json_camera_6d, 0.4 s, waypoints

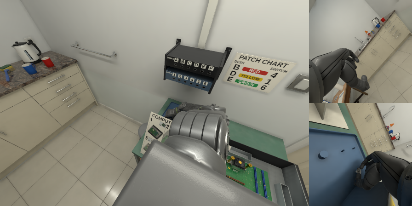R 119 127 934, 2 51 86, -99 -9 8, 7, tips 14 24 91, 15 51 92, 5 37 55, -8 33 50, -18 33 45. L -565 349 210, -40 53 74, 71 69 -12, 28, tips 13 -11 91, 13 -67 92, 5 -36 62, -8 -34 55, -18 -33 50. Base. Head -60 46. Camera 772, 0 -70 -72
{"right": {"position": [0.119, 0.127, 0.934], "rotation": [-0.125, 0.854, -0.504, -0.992, -0.095, 0.085], "gripper": 0.007, "thumb": [0.014, 0.024, 0.091], "index": [0.015, 0.051, 0.092], "middle": [0.005, 0.037, 0.055], "ring": [-0.008, 0.033, 0.050], "little": [-0.018, 0.033, 0.045]}, "left": {"position": [-0.565, 0.349, 0.210], "rotation": [0.579, -0.482, 0.658, 0.710, 0.694, -0.117], "gripper": 0.028, "thumb": [0.013, -0.011, 0.091], "index": [0.013, -0.067, 0.092], "middle": [0.005, -0.036, 0.062], "ring": [-0.008, -0.034, 0.055], "little": [-0.018, -0.033, 0.050]}, "base": [0.000, 0.000, 0.000], "head": [-1.051, 0.799]}

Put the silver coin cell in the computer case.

{"right": {"position": [0.011, 0.103, 0.816], "rotation": [0.205, 0.854, -0.478, -0.967, 0.103, -0.232], "gripper": 0.000, "thumb": [0.015, 0.029, 0.089], "index": [0.016, 0.046, 0.090], "middle": [0.005, 0.037, 0.055], "ring": [-0.008, 0.033, 0.050], "little": [-0.017, 0.033, 0.045]}, "left": {"position": [-0.565, 0.349, 0.210], "rotation": [0.579, -0.482, 0.658, 0.710, 0.695, -0.115], "gripper": 0.029, "thumb": [0.013, -0.011, 0.091], "index": [0.013, -0.067, 0.092], "middle": [0.005, -0.036, 0.062], "ring": [-0.008, -0.034, 0.055], "little": [-0.018, -0.033, 0.050]}, "base": [0.000, 0.000, 0.000], "head": [-1.049, 0.799]}
